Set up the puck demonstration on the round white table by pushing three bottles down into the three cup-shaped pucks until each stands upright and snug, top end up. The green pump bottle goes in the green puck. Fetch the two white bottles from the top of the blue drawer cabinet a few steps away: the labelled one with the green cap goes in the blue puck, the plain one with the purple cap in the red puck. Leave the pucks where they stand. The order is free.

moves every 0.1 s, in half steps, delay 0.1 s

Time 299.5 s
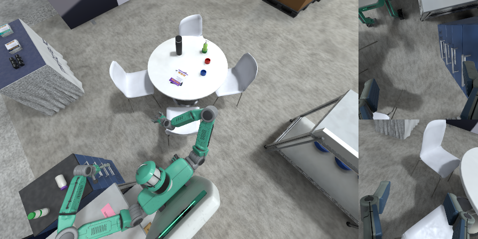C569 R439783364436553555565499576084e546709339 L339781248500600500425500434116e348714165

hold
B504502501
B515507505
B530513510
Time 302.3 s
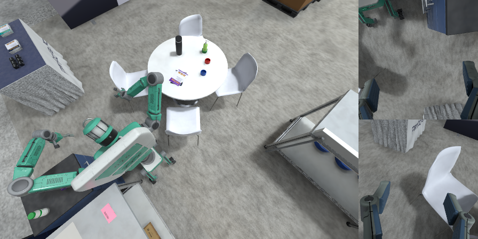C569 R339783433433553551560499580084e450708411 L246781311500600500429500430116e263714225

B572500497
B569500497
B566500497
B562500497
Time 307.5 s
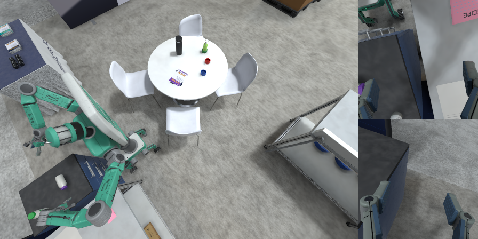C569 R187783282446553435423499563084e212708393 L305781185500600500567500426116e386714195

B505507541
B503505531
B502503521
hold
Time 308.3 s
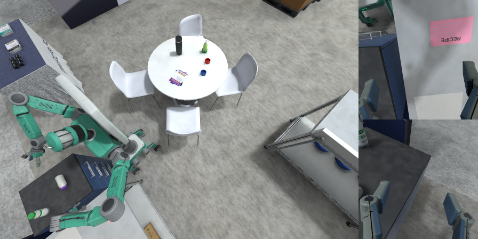C569 R193783263455553429415499553084e203709372 L322781180500600500576500435116e404714201

hold
R510500474500498500500
R522504444500494500500
R531510421500490500500
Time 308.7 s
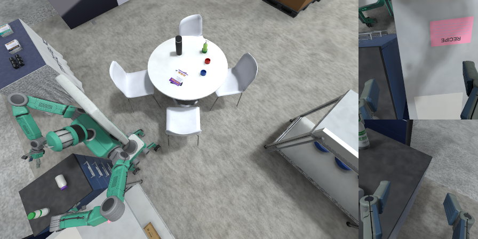C569 R194783259455553428415499553084e203708369 L322781180500600500576500435116e404714201

R536510412500490500503
R539508407500490500500
R539506407500488500500
R539508407500488498500e519508408
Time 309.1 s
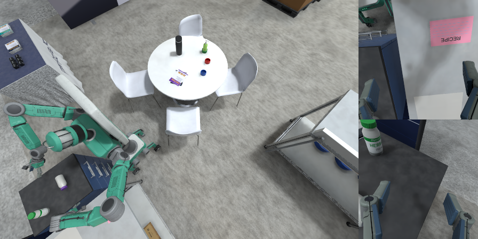C569 R201786240460554426411499547084e204708350 L322781180500600500576500435116e404714201

R537508408500488498504e523512410
R537508408500488500500e525516411
R537508408498490500500e526522415
R537508408498490500500e530524417
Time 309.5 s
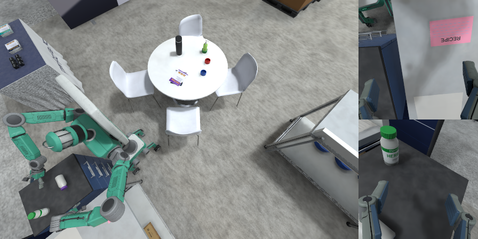C569 R209789219467555423408499539088e209710332 L322781180500600500576500435116e404714201

R535508408500488500500e533526420
R532506414500488500500e536524426
R531506423498490498500e535526432
R527504435498492498500e532524443
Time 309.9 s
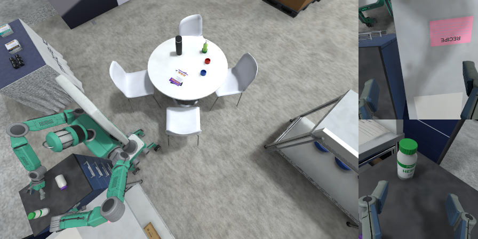C569 R216791200473555421405500532088e217714315 L322781180500600500576500435116e404714201

R519502451498494500500e528520455
R508498475e516514473 L499496504
R503496493e504508489
Re499506496
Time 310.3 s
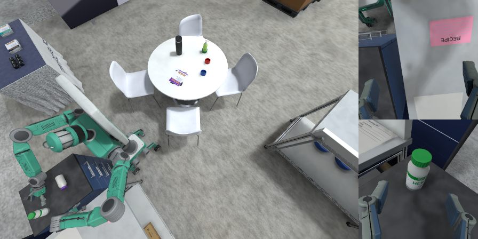C569 R220792190476554420404500529088e222718306 L322781180500600500576500435116e404714201

hold
R496500499
R491514477
R485530454
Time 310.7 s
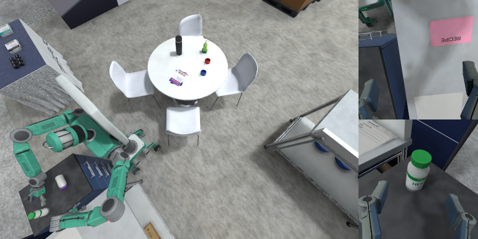C569 R219792190476554419404500529088e222718306 L322781180500600500576500435116e403714201

R482542434
R479544426500500500500
R480542432
R484536444
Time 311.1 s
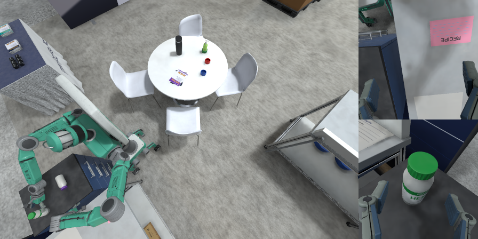C569 R215802175476555420404500529088e227729295 L322781180500600500576500435116e404714201

R488526457
R491518469e522548469
R496506484e506534483
hold
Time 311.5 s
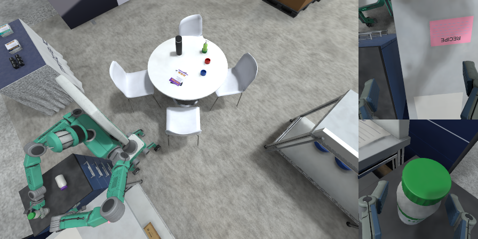C569 R213808166476555420404500529088e233739286 L322781180500600500576500435116e404714201

hold
R501498508500500500460
R501498506500500500460
R501498506500500500460
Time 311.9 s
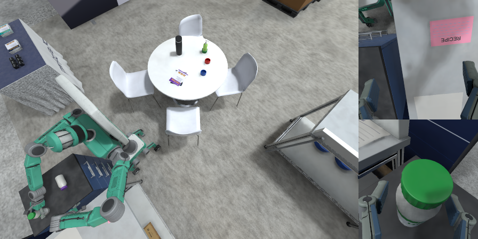C569 R212808166476555420404500529088e233740286 L322781180500600500576500435116e403714201

hold
R501498506500500500460
R501498506500500500460
R501498508498500500490
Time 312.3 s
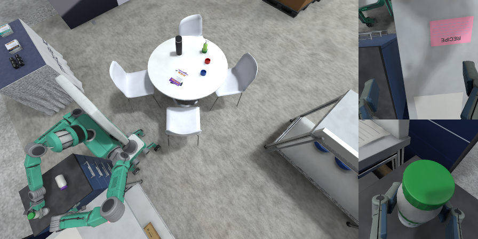C569 R212808165476555420404500529053e233740285 L322781180500600500576500435116e403714201

R501498508498500500490
R501498506500500500490
hold
R501498506
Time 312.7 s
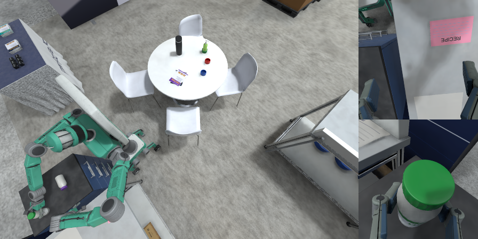C569 R212808165476555420404500529053e233740286 L322781180500600500576500435116e403714201

hold
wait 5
R501498510
hold
hold
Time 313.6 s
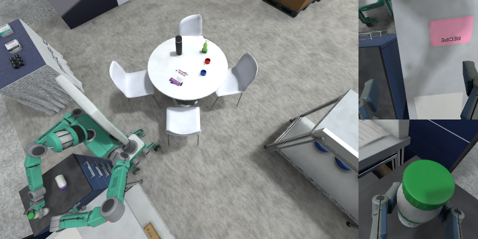C569 R212808166476555420404500529053e233740286 L322781180500600500576500435116e403714201

R501498508
hold
R501492508
R501468510e487494510
R498440516e481476519
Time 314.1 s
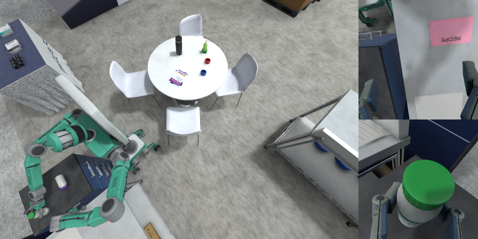C569 R212808166476555420404500529053e233740286 L322781180500600500576500435116e403714201

R492426544500502500500
R488428572500504500500
R482452598500508500500
R478474612500510498500
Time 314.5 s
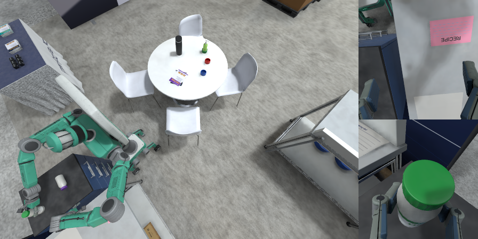C569 R211795173474555420405499530053e229728294 L322781180500600500576500435116e403714201

R477488617500508498500
R476488615500508500500
R478486614500508500500
R478486612500510500500
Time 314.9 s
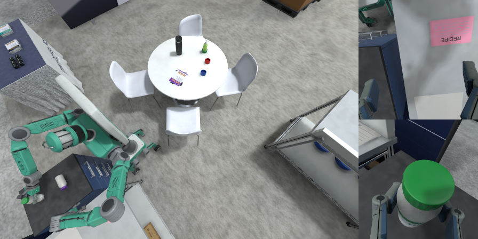C569 R206791196469554422407500536053e216718312 L322781180500600500576500435116e403714201

R476486613500510500500
R476486613502510500500
R476486613502510498500
R476486613500510498500
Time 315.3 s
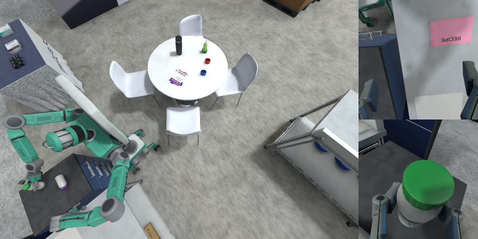C569 R202788220464554424409500542053e207713332 L322781180500600500576500435116e404714201

R476486615500508500500
R476486613502508500500e490486596
R476486611502510500500e496488594
R477488602500510500500e497496591
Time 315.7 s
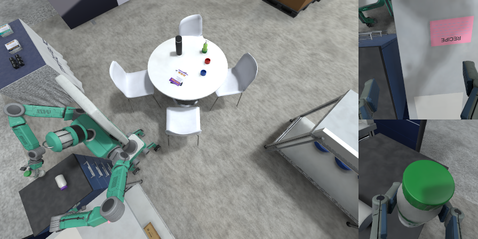C569 R197785243460554426412501547053e202710353 L322781180500600500576500435116e404714201

R481490590500508500500e498502581
R484492571502506500500e502504566
R492494542e501502536
Re501500508
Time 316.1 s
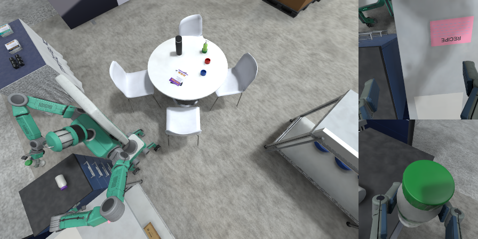C569 R194783261457554428415501552053e202710372 L322781180500600500576500435116e404714201

R498498502500502500500
hold
R500496502
L501498504500498500500
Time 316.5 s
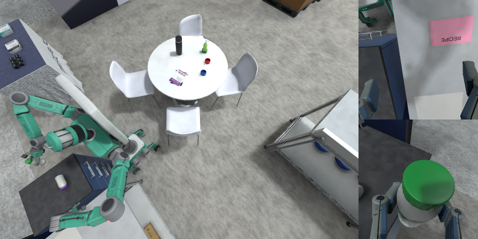C569 R193783263456554429415501553053e202710373 L322781180500600500576500435116e404714201

L499500506504496501500
L496504511508492501500
L492508515510484503500
L487512522514478502500
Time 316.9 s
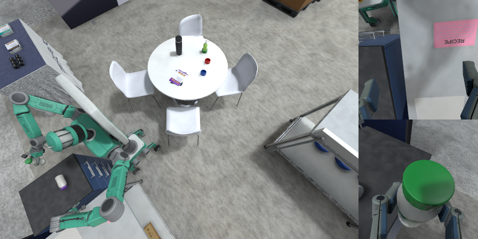C569 R193783263456554429415501553053e202710373 L321782181500600504579503438116e403714200

L484514527518474501500e479496497
L478516530523470503500e475496496
L472514532525466504500e475498494
L465512537529464506500e475502492
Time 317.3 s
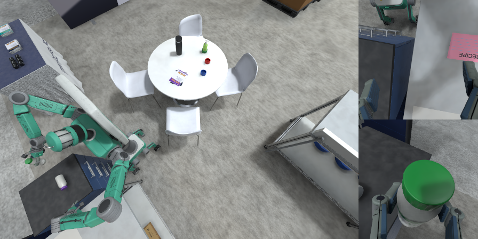C569 R193783263456554429415501553053e202710373 L317786186496598518589512457116e400714200

L457506541531462508500e473502492
L448500542534462509500e473502494
L440488543534462513500e475502494
L430476545535464519500e479504493
